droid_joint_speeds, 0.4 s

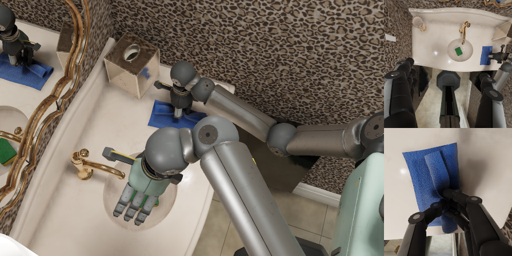R joints 33 7 10 72 3 -105 74, 631 -358 908, 0 1 -100, 3 -100 -1, 2, tips 0 -10 145, 23 0 145, 0 9 147, -23 -2 145. L joints 153 6 -128 76 -74 53 -119, 578 80 1426, 26 0 -97, 0 -100 0, 126, tips 0 76 145, 23 -74 147, 0 -74 147, -23 -74 147. Torso joints 836. Camera 423 346 2349, 10 -41 -91, -95 -31 4

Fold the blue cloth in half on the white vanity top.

[-0.01, -0.02, -0.03, 0.02, 0.01, -0.01, 0.02, 1.00, 0.000, 0.000, 0.000, 0.000, 0.000, 0.000, 0.000, 0.000, 0.000, 0.000, 0.000, 0.000, 0.00, 0.00, 0.00, 0.00, 0.00, 0.00, 0.00, 0.00, 0.000, 0.000, 0.000, 0.000, 0.000, 0.000, 0.000, 0.000, 0.000, 0.000, 0.000, 0.000, 0.000]
